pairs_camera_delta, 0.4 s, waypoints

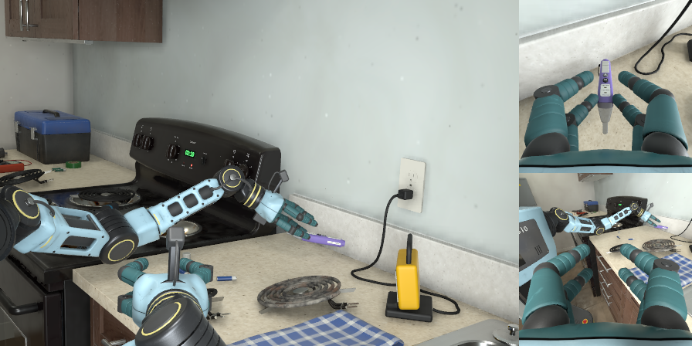R -121 134 832, -22 -13 97, 97 3 23, 37, tips 19 -27 131, 19 26 131, -19 26 131, -19 -26 131. L 113 128 1593, 85 49 17, 8 20 -98, 30, tips 19 23 131, 19 -23 131, -19 -17 134, -19 17 134. Camera 514, 4 -98 -19

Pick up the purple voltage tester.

R: position x=+4 y=-98 z=-18 rotation rx=+0.0 ry=+0.0 rz=-0.1 grip=+1 thumb thumb_x=+0 thumb_y=+0 thumb_z=+0 index index_x=+0 index_y=+0 index_z=+0 middle middle_x=+0 middle_y=+0 middle_z=+0 ring ring_x=+0 ring_y=+0 ring_z=+0 | L: position x=+0 y=+0 z=+0 thumb thumb_x=+0 thumb_y=+0 thumb_z=+0 index index_x=+0 index_y=+0 index_z=+0 middle middle_x=+0 middle_y=+12 middle_z=-4 ring ring_x=+0 ring_y=-12 ring_z=-4
